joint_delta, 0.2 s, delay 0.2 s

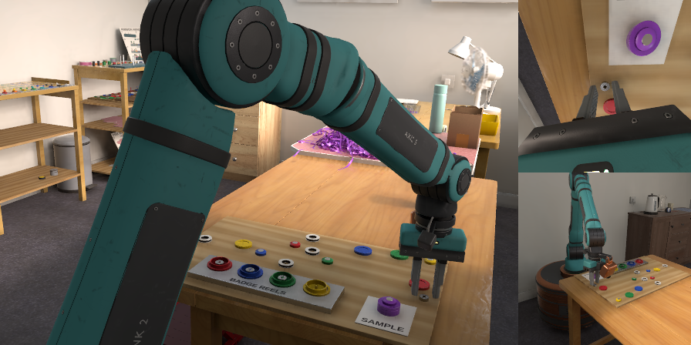R joints 35 18 101 0 60 -35, 664 -418 32, 0 0 -100, 0 100 0, 27. Camera -244 -292 508, 94 21 -29, 22 -97 3

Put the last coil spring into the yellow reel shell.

R499503503500494501500
